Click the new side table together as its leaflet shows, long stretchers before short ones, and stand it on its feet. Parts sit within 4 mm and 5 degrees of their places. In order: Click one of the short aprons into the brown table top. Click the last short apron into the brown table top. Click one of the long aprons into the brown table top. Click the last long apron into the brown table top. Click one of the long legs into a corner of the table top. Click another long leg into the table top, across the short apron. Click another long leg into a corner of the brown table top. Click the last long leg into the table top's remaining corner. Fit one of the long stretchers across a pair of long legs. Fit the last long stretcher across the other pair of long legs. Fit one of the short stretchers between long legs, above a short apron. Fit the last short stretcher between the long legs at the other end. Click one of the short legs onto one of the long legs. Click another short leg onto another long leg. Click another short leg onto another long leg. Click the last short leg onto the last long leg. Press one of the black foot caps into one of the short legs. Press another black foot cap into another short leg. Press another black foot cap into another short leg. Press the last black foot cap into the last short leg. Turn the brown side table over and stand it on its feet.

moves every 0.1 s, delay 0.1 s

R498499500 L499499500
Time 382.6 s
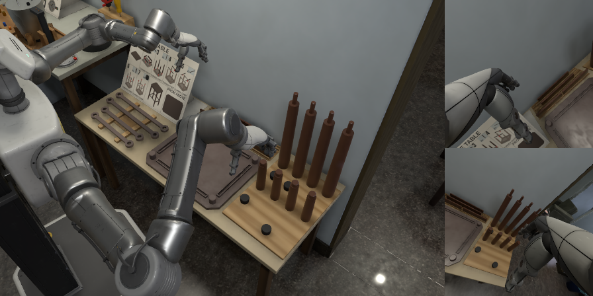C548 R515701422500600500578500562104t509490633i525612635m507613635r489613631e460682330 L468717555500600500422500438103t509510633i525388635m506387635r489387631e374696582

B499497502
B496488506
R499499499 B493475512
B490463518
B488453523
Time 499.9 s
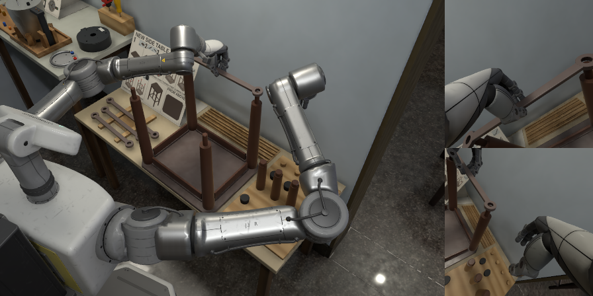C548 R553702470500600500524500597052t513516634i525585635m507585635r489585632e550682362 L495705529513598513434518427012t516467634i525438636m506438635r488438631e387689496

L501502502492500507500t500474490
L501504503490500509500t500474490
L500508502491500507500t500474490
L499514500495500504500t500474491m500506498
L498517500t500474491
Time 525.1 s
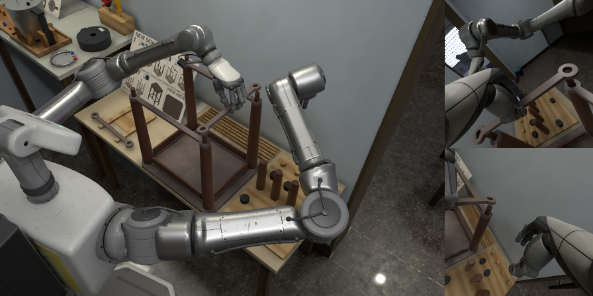C548 R553702470500600500524500597052t513516634i525585635m507585635r489585632e550682362 L504702477517598485430522568012t516466634i525437635m506437635r489438631e398685491

Lt502475491
L498499499t502475491
L498500499500501500500t502475491
L499503500500502501500t502475491
L500506500501502503500t502475491
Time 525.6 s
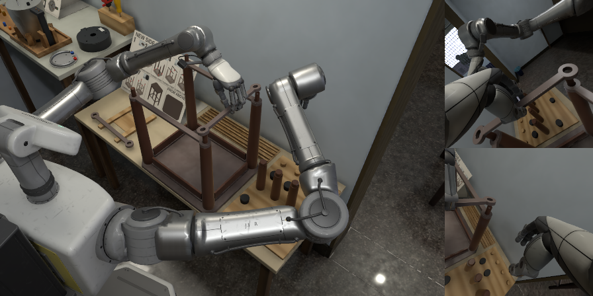C548 R553702470500600500524500597052t513516634i525585635m507585635r489585632e550682362 L504703477516598485431522568012t516466634i525437635m506437635r489438631e398686491

L500505499t502475491i497515494
L499503499t502475491
L499501498t502475491
L500500498t501475491
L501501497t501475491
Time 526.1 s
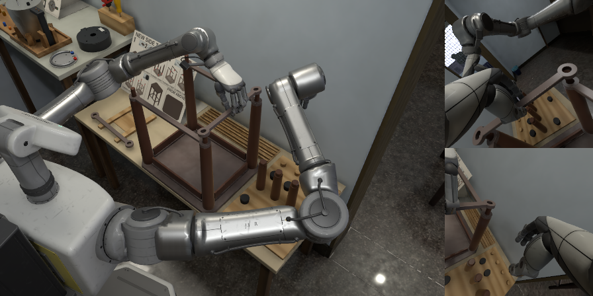C548 R553701470500600500524500597052t513516634i525585635m507585635r489585632e550682362 L504705476514598486431520570012t516466634i524437635m506437635r489439631e400686490

L501500497t501475491
L500500497503500503500t501475491
L500501498506500507500t501475491
L501503497508500510500t501475491
L501505497509500511500t501475491e517480485
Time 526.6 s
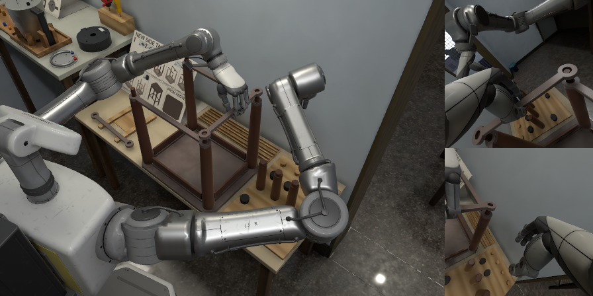C548 R553702470500600500524500597052t513516634i525585635m507585635r489585632e550682362 L505707476507599491430511571012t516466634i524437635m506437635r489439631e402684488

L499508498507500507500t501475491e511490491
L498510499t501475491e504502497
L498511500t501475491
L498509500t501475491
L499505499t501475491
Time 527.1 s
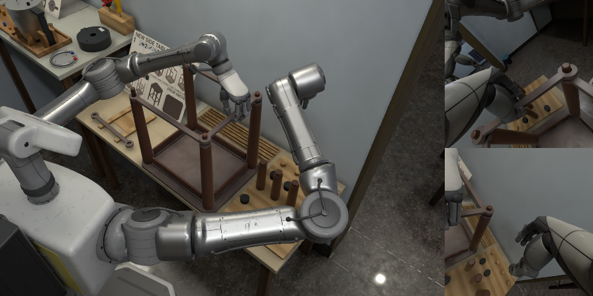C548 R553702470500600500524500597052t513516634i525585635m507585635r489585632e550682362 L505712476499600499430500571012t516466634i524437635m506437635r489439631e406680485

L498503499t501475491
Lt501475491
L498500500t500475491m501504499
Lt500475491
Lt500475491
Lt500481494i499511496m500503499r500503499
L499501499t500493499i500504499m500501500r500501500
L499502499t500501500i500499500m499500500r500499500
L498501500m500499500
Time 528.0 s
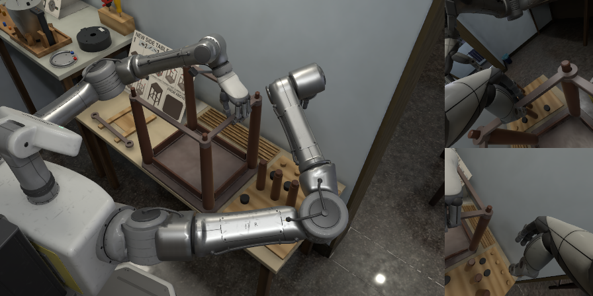C548 R553702470500600500524500597052t513516634i525585635m507585635r489585632e550682362 L505713476499600499430500571013t516467634i525437635m507437635r489438631e406682485

L498497500i499499500m500499500r500499500
L498486500t500500499i500499500m500498500r500499500
L496476500500499500500t500502500i500497500m500497500r500497500
L481473508500496500500t499506500i500492500m500492500r500491500
L464476518500492500500t499508500i500490500m500490500r500489500
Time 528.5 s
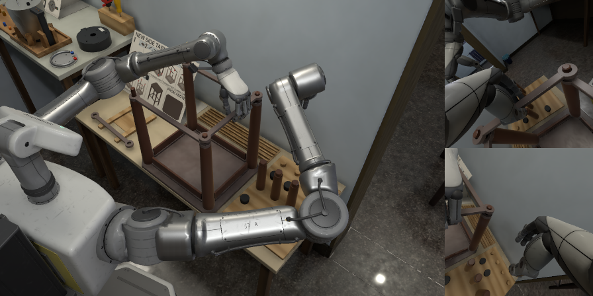C548 R553702470500600500524500597052t513516634i525585635m507585635r489585632e550682362 L505709476499600499429500571018t515468634i524433636m507434636r489436631e406679485

L448483527500489500500i500492500m500492500r500490500e448497529
L440490531500487500500t500502500i501496500e440500530
L438494531499487500500e436503525
L438496531499487500500
L438496532499486501500
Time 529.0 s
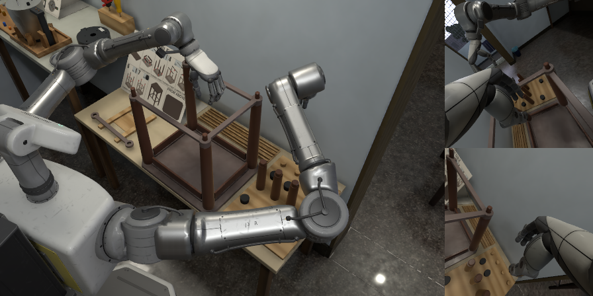C548 R553701470500600500524500597052t513516634i525585635m507585635r489585632e550681362 L480701490500600500417500555036t514475634i525423636m507423636r489423631e378678499

L438494532500486501500
L438494532500487501500i500501500e441499504
L437494532500487501500e442498500
L437495532499486501500e443499496
L438496532499486501500e447500493
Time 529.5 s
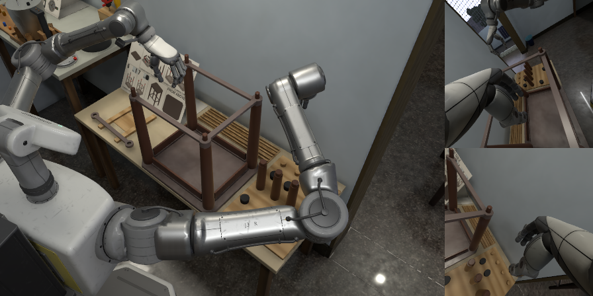C548 R553701470500600500524500597052t513516634i525585635m507585635r489585632e550682362 L448698507500600500406500533035t514475634i525424636m507423636r489423631e345678503

L438495533500486501500e450498490
L438496533500486501500e451498487
L438500532500486500500e453500485
L439506531500485500500e455503483
L441515531500484501500e459504482
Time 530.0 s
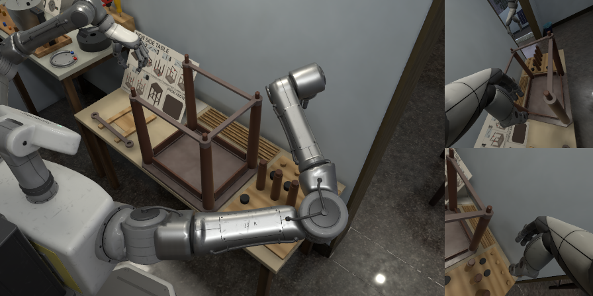C548 R553701470500600500524500597052t513516634i525585635m507585635r489585632e550682362 L416697525500600499400500508035t514475634i525424636m507423636r489423631e316678498

L445524530500483501500e462506481
L450535528501482501500e465509481
L456544525501482501500e468512481
L464552520500482500500
L472558517500483500500
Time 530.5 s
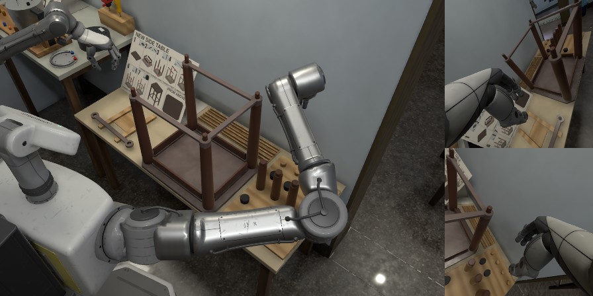C548 R553701470500600500524500597052t513516634i525585635m507585635r489585632e550682362 L389712541500600499403500476035t514475634i525424636m507423636r489423631e295681487

L480563513501485500500
L486566510501486500500
L489567507501486500500
L492567506501486500500
L493568506501486500500e501530500
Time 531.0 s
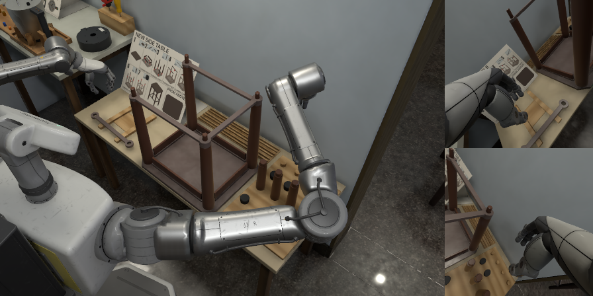C548 R553701470500600500524500597052t513516634i525585635m507585635r489585632e550682362 L378745549500600499414500450035t514475634i525424636m507423636r489423631e287692482

L493568506501486500500e504536500
L494565506501488500500e505539499
L494560505501489500500
L496549503501492500500
L499536501501496500500
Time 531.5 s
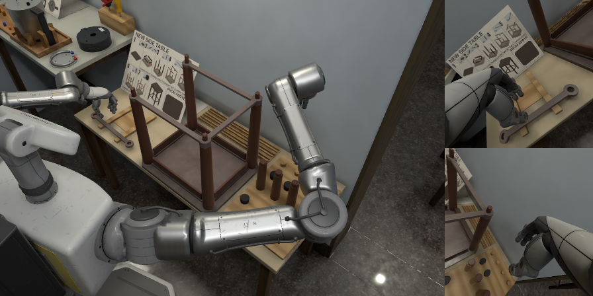C548 R553702470500600500524500597052t513516634i525585635m507585635r489585632e550682362 L374780553500600499428499431035t514475634i525424636m507423636r489423631e288710481

L501523500
L501513499
L500505499
hold
hold
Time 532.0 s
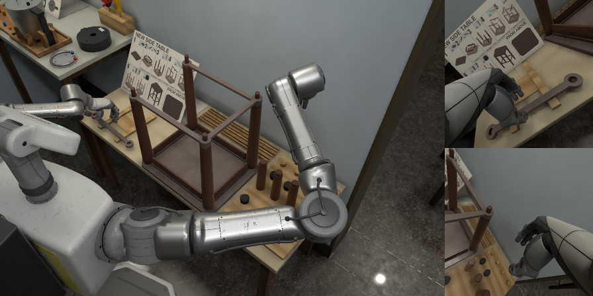C548 R553701470500600500524500597052t513516634i525585635m507585635r489585632e550682362 L373792553500600500430500428035t514475634i525424636m507423636r489423631e290718480

hold
L501507499t501497500i500505500m500504500r500503500
L501515498t501495500i500506500m500506500r500505500
L500517498i500506500m500506500
L500514499501499500500t501496500i500507499m500506499r500505500
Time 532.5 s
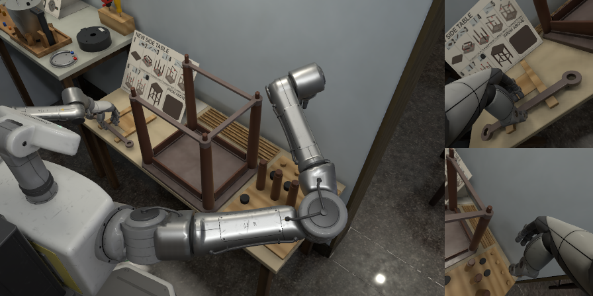C548 R553701470500600500524500597052t513516634i525585635m507585635r489585632e550682362 L374796553500600500430500428026t515472634i525429636m507428636r489427631e291720480

L500510499t501497500i500506499m500506499r500505500
L500507499t501496500i500506500m500505500r500505500
Lm500504500r500505500
Lt500501500i500505500m500505500r500505500
Li499500500m500505500r500505500
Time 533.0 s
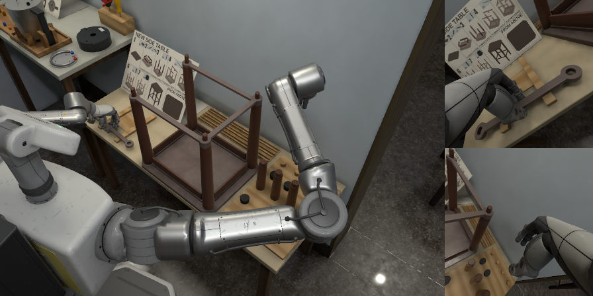C548 R553701470500600500524500597052t513516634i525585635m507585635r489585632e550682362 L374800553500600500431500428015t515468634i525436636m507436635r489434631e291724479

Lt501490498i499505498m500501499r500506500
Lt502478494i498509497m499502498r500505500
Lt503472490i498514494m499504497r500504499
L499498499t503474490r500505498
L499489499t503475491i498516494m500507498r500506498
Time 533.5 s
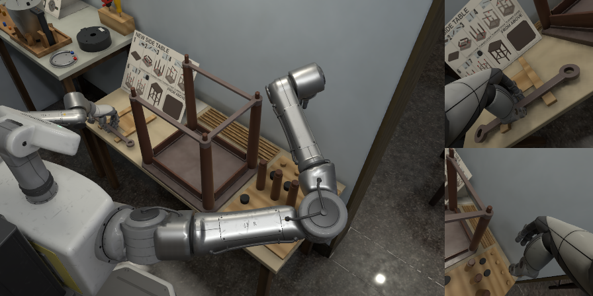C548 R553701470500600500524500597052t513516634i525585635m507585635r489585632e550682362 L374800553500600501431500428012t516466634i525438635m506437635r489438632e291724479

L500476499500501500500t502475491
L501459499500503499500t502475491m500506497
L501445498500507499500t502474491
L501436498500512498500t503474491
L502433497500516498500t502474491
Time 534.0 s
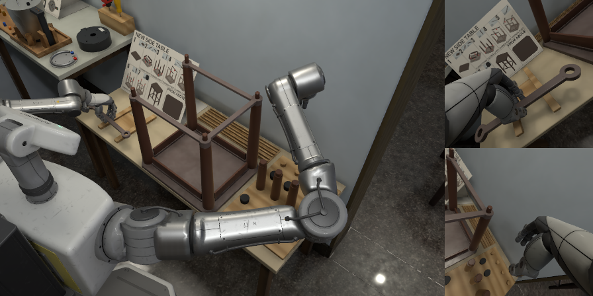C548 R553701470500600500524500597052t513516634i525585635m507585635r489585632e550682362 L374782552501600501426501433012t516467634i526438636m507438635r489438632e288714480

L503432496500518497500t503474491r500506497
L503431496499519497500t503474491m500505498
L503431496499519497500t503474491
L503431497499519497500t503474491r500505498
L503431496499518497500t503474491e509480507
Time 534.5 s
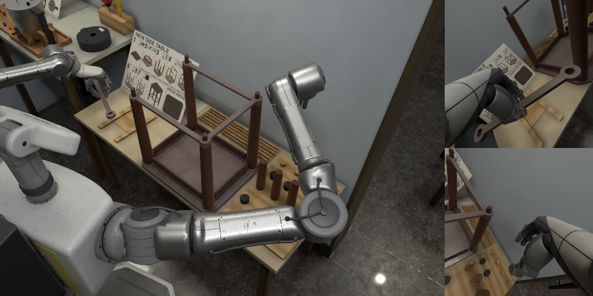C548 R553701470500600500524500597052t513516634i525585635m507585635r489585632e550682362 L376747551506600500408506460012t516467634i526438636m507438635r489439632e286693481

L503431496500519497500t503474491e512482509
L504432496500519497500t503474491e518484514
L508432495499520497500t503474491e524486517
L516435493499522497500t503474491e533488523
L526440491500524496500t503474491e541489526
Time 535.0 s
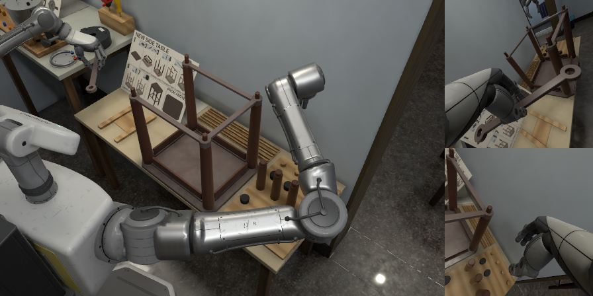C548 R553701470500600500524500597052t513516634i525585635m507585635r489585632e550682362 L379712548511599497401511494012t516467634i526438636m507438635r489439632e292684485

L540452489500526496500t503474491e551491529
L552466486500526496500t503474491
L561481484500524497500t503474491
L563495484500522497500t503474491
L564503484500520497500t503474491
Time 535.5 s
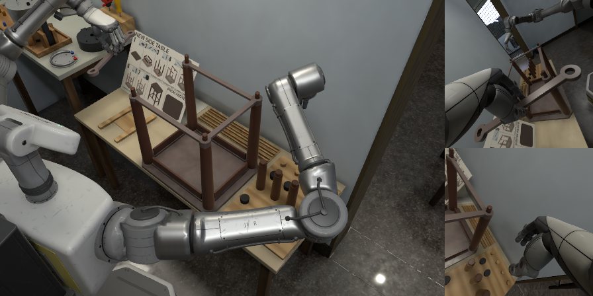C548 R553702470500600500524500597052t513516634i525585635m507585635r489585632e550682362 L404694542515598492409517538012t516467634i526438636m507438635r489439632e317680498

L563508484500518497500t503474491e563504514
L560509485500517497500t503474490e563501509
L554508486500516497500t503474490e560500504
L541509489501512498500t503474490
L527511492501508498500t503474491
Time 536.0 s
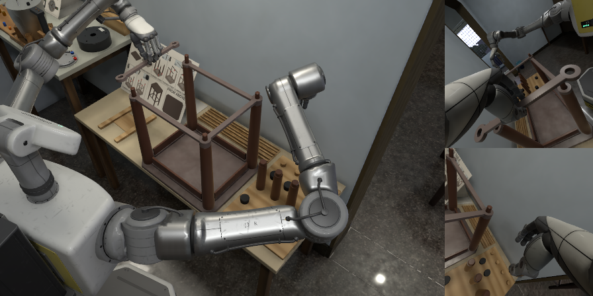C548 R553702470500600500524500597052t513516634i525585635m507585635r489585632e550682362 L435698534516598486427522564012t516467634i526438636m507438635r489439632e348681504

L512510496t503474491
L503508499t503474491
L499504499t503474490
Lt503474490
L498499499t503474490
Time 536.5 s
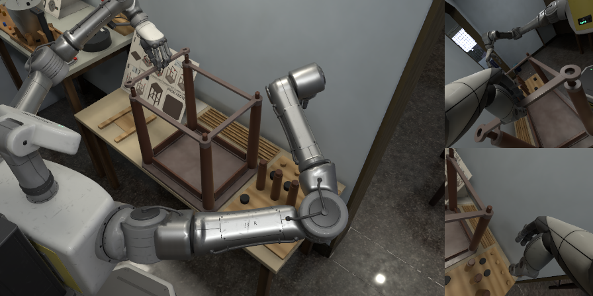C548 R553701470500600500524500597052t513516634i525585635m507585635r489585632e550682361 L441702532517598485430522568012t516467634i526438636m507438635r489439632e356684504

Lt503474491i497516493
Lt503474491
Lt503474491
L498499499t503474491
L497499499t503474491i496515494m499504499
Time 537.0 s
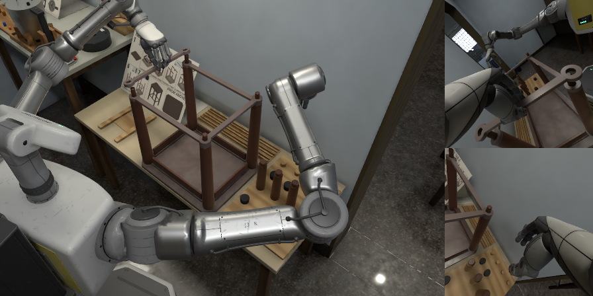C548 R553702470500600500524500597052t513516634i525585635m507585635r489585632e550682361 L441702532517598485430522568012t516467634i526439635m507438635r489439632e356684504

Lt503474491
Lt503473491
Lt503474491m500504498
Lt503474491
L500500499500500501500t503474491
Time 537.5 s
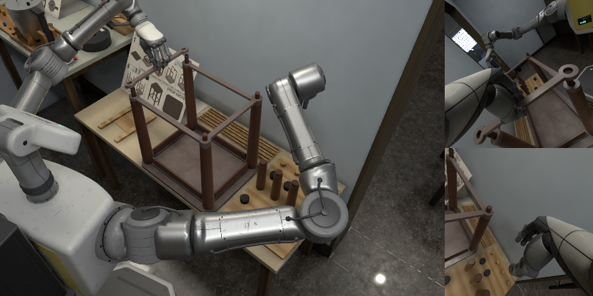C548 R553702470500600500524500597052t513516634i525585635m507585635r489585632e550682361 L440702532517598485430522568012t516467634i524438636m506438635r489439632e355684504

L501499499499500502500t502474490
L502501499499499502500t502474490
L501504499t502474491
L499505499t502474491
L498504499500500500500t502475491
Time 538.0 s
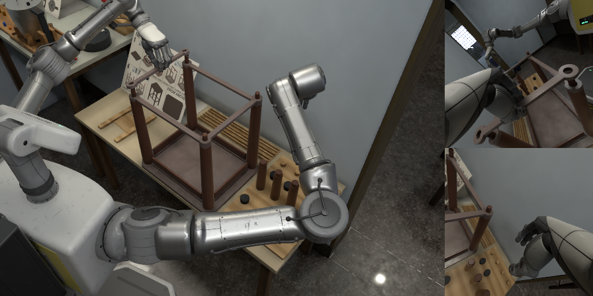C548 R553702470500600500524500597052t513516634i525585635m507585635r489585632e550682362 L441704532514598485429521567012t516466634i524438636m506438635r489439632e357684504

L499502498t502474491
L500501497t502474491
L501500497t502474491
L501500498t502474490
L501500498501500502500t502474490
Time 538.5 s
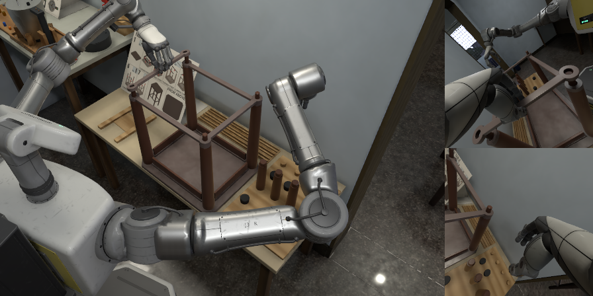C548 R553702470500600500524500597052t513516634i525585635m507585635r489585632e550682361 L442705532514598485429521567012t516467634i524438636m506438635r489439631e357685504

L500501497504500505500t502474490
L501503497507500508500t501474491
L501504497509500511500t501474491
L501507497508500509500t501475491
L500510498504500505500t501474490e503499498
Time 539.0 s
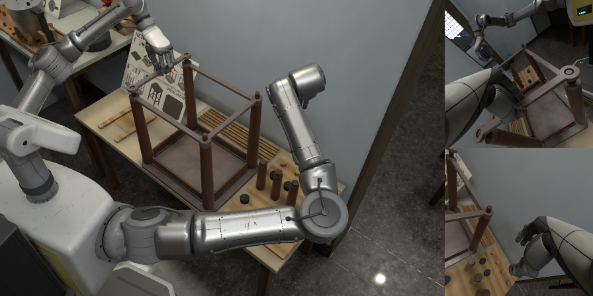C548 R553702470500600500524500597052t513516634i525585635m507585635r489585632e550682361 L442707531501600495428504569012t516467634i524438636m506438635r489439632e359682503

L498511499t501474490
L498510500t501474491
L499507500t501475491r500506497
L499505499t501475491
Lt501475491
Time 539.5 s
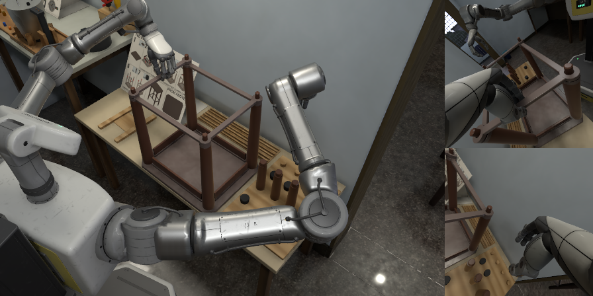C548 R553702470500600500524500597052t513516634i525585635m507585635r489585632e550682362 L443712531499600497428501569012t516467634i524438636m506438635r488439631e359684503

Lt501475491r501505498
Lt501475491
Lt500475491
Lt500475491r500504498
L498500499t500487496i499508497m500502499r500502499
L498502499t500501500i500501500m500501500r500501500
Li500499500m500499500r500499500
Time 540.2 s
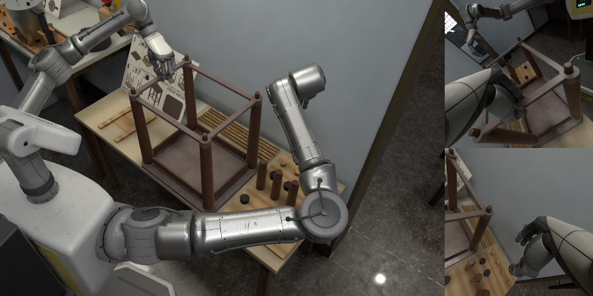C548 R553702470500600500524500597052t513516634i525585635m507585635r489585632e550682362 L442713531499600497427501569013t516467634i524438636m506437635r489438631e359684503

L499499500
L499492500t500500499i500499500m500498500r500499500
L499480499i500499500r500499500
L489478500501495500500t499504500i500495500m500495500r500495500
L473486503501486500500t499507500i500490499m500491500r500489500
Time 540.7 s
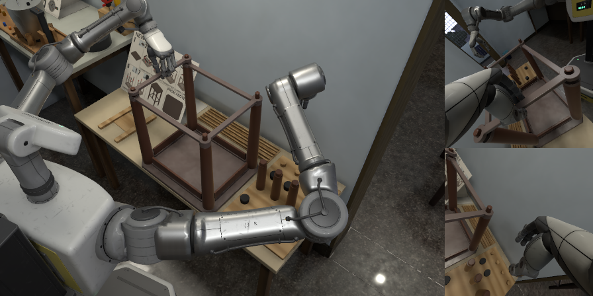C548 R553702470500600500524500597052t513516634i525585635m507585635r489585632e550682362 L442708531499600497427501568017t515469634i524435636m506435635r489436631e360682503

L458500507500477500500t499509500i500488499m500489500r500489500e442505500
L449512508500472499500t499509500i501489500m500489500r500488500e430507497
L446519508500471499500t499509500i501490500m500489500r500488500
L446521508500471500500t498510500i501490500m500489500r499488500
L447521508500470500500t498510500i500489500m500489500r499489500
